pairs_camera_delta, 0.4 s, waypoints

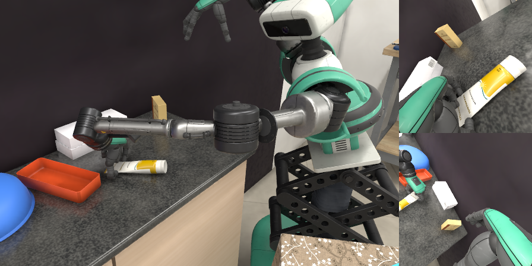R 23 -275 989, -1 88 48, -99 -8 14, 96, tips 15 -12 123, 21 106 124, 4 106 125, -13 107 122, -28 104 102. L -221 102 952, -1 87 49, -16 49 -86, 30, tips 16 -16 107, 16 -79 108, 6 -44 74, -10 -40 66, -21 -39 60. Camera 542, 1 -88 -48

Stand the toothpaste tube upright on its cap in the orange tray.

R: position x=+0 y=+0 z=+0 rotation rx=+0.0 ry=+0.0 rz=+0.0 | L: position x=+1 y=+1 z=+1 rotation rx=+0.1 ry=+0.0 rz=-0.1 grip=-15 thumb thumb_x=+0 thumb_y=-7 thumb_z=+0 index index_x=+1 index_y=+8 index_z=-1 middle middle_x=+0 middle_y=+0 middle_z=-4 ring ring_x=+0 ring_y=+0 ring_z=-4 little little_x=+1 little_y=+0 little_z=-3
